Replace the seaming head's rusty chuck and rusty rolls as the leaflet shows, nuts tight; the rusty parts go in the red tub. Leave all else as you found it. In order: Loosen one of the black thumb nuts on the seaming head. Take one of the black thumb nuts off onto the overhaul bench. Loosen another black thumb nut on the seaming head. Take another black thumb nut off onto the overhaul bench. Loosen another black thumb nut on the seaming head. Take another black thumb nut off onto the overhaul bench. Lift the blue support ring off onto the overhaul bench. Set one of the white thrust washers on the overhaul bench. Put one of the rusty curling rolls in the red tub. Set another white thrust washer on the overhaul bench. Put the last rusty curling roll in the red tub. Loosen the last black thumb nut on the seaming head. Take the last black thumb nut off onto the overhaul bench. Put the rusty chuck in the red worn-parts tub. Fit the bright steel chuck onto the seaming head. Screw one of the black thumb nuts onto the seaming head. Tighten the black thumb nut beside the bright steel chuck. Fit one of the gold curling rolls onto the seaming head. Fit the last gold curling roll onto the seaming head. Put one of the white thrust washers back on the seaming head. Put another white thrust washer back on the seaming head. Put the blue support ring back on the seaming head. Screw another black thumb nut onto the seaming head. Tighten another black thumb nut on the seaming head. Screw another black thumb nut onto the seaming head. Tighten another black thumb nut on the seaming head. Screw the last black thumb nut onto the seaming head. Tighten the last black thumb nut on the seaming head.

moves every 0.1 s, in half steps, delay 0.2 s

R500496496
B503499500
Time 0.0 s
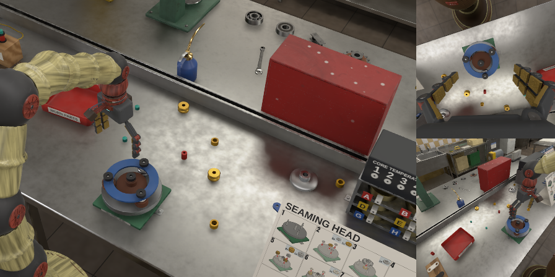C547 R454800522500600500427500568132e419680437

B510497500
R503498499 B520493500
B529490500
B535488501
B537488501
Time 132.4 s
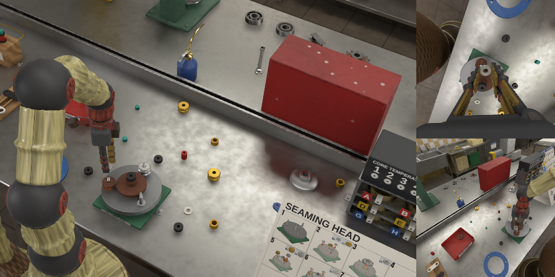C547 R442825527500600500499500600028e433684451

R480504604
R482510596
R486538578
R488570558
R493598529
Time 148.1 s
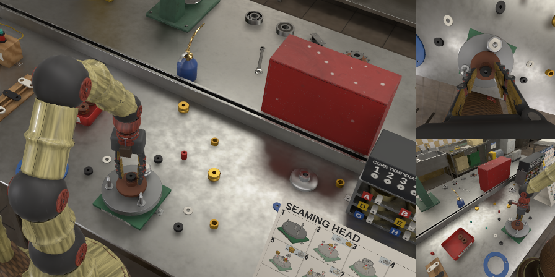C547 R461834522500600500599500488047e440686456

hold
R501498498500500500472
hold
hold
Re503494508
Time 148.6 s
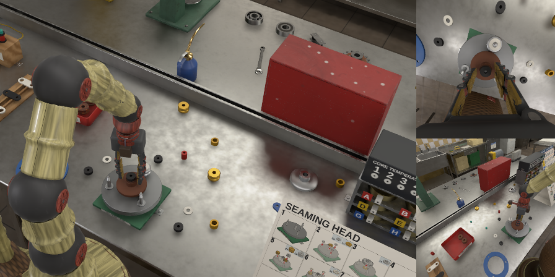C547 R461834522500600500599500488047e440686456

hold
hold
hold
hold
hold
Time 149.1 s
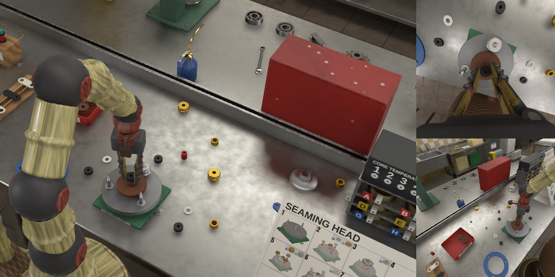C547 R461834522500600500599500488028e440686456

hold
R500496496502492501500
R500496496502452501500
R500496496500408500500
R500496496500382500500
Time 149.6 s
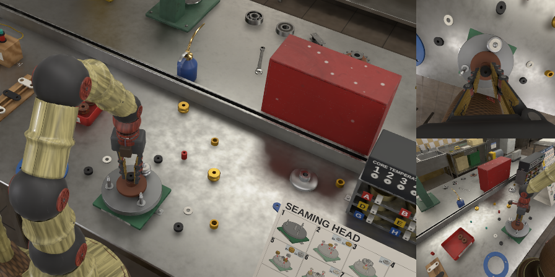C547 R461834522500600500600500499027e440686456

R501496496500378500500
R501496496500378500500
R501496496500380500500
R501496496500380500500
R501498496500378500500
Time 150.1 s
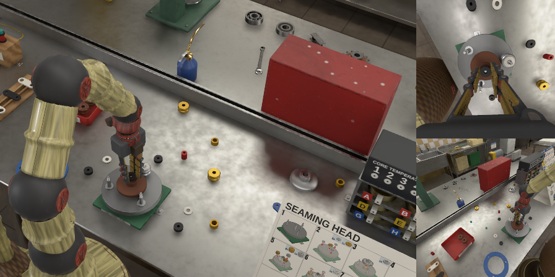C547 R461834522500600500552500585027e440686456

R501498498500378500500
R501498498500378500500
R501498498500380500500
R501498498500380500500
R501498498500378500500
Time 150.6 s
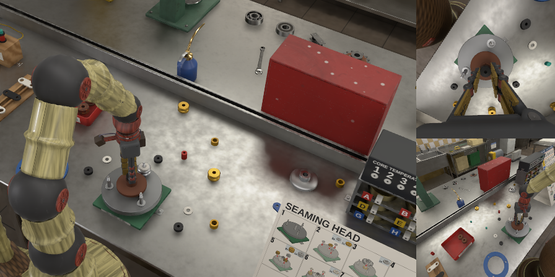C547 R461833522500600500462500592027e440686456

R501498498500378500500
R501498498502378501500
R501498498502380501500
R501498498500380500500
R501498498500378500500
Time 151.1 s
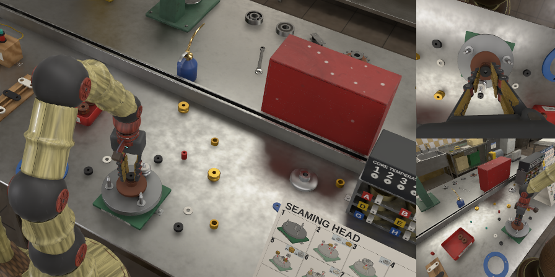C547 R461833522500600500401500513027e440686456

R501498498500378500500
R501498498500378500500
R501498498502378501500
R501498498502378501500
R499498497500380500500
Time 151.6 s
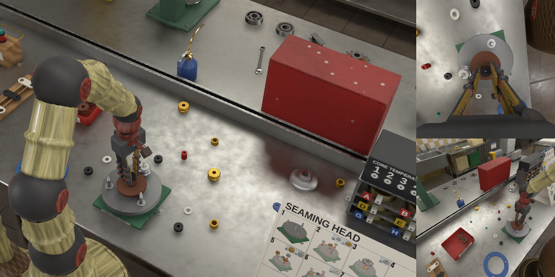C547 R461833522500600500439500421027e440686456

R499498497500380500500
R499498497502380501500
R499498497502378501500
R499498497502378501500
R499498497502386501500
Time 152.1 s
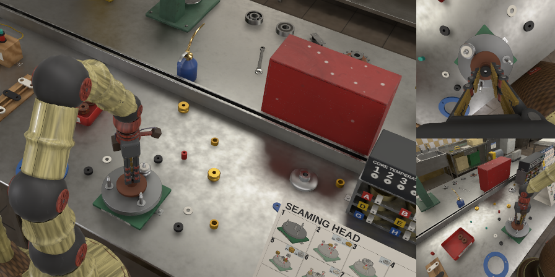C547 R461833522500600500547500412027e440686456

R499498497502426501500
R499498497502468501500
hold
hold
R499498497502500501511
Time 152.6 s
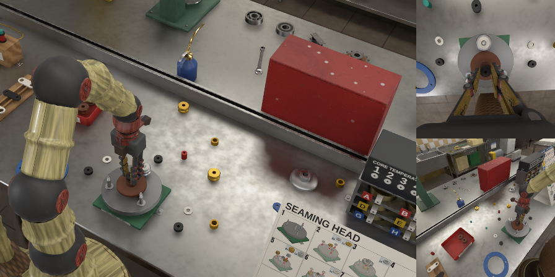C547 R461833522500600500586500450027e440686456

hold
hold
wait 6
R501498496
R501498496500502500500
hold
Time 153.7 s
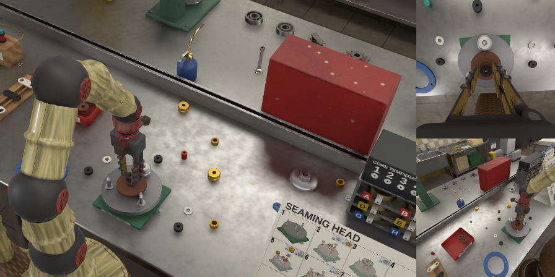C547 R461834522500600500586500450038e440686456

R501496498500508500500
R501496498500546500500
R501496498500590500500
R500498496500614500500
R500496496500620500500
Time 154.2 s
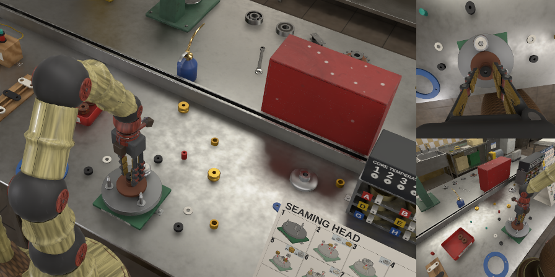C547 R461834522500600500574500433038e440686456

R500496496500622500500
R501496498500622500500
R501498498500620500500
R501498498500620500500
R499498497500620500500
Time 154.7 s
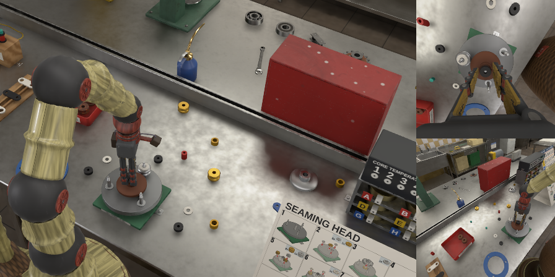C547 R461833522500600500480500402038e440686456

R499496497500622500500
R499496497500622500500
R501496496500622500500
R501498496499620502500
R501498496499620502500
